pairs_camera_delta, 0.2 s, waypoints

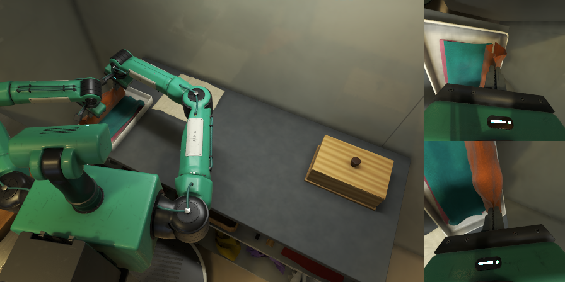R -422 -240 1385, -37 32 87, -79 -60 -12, 2. L -505 -114 1305, -36 32 88, -79 -60 -10, 2. Base. Camera 1132, -1 -55 -84

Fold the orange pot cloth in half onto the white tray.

R: position x=+11 y=+10 z=+7 rotation rx=-0.1 ry=+0.1 rz=+0.0 grip=+1 | L: position x=+10 y=+10 z=+6 rotation rx=+0.3 ry=-0.1 rz=+0.2 grip=+1 | base forward=+0 left=+0 turn_left=+0.0
